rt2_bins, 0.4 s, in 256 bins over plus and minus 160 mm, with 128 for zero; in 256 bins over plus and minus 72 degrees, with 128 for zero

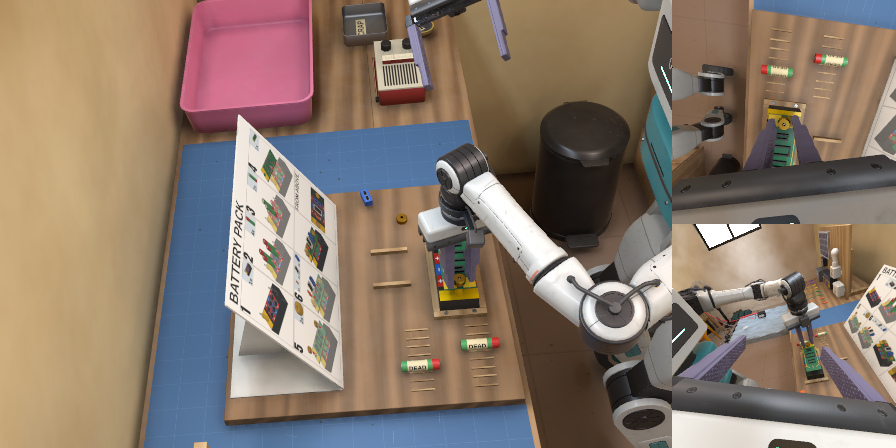R 455 -106 363, -12 90 -41, 90 -7 -42, 128. L 487 142 114, 0 0 -100, 96 28 0, 28. Base. Camera 606 1026 1266, 6 -66 -75, -100 1 -9

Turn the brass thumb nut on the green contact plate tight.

0 128 128 128 128 128 128 0 128 128 128 128 128 124 255 128 128 128
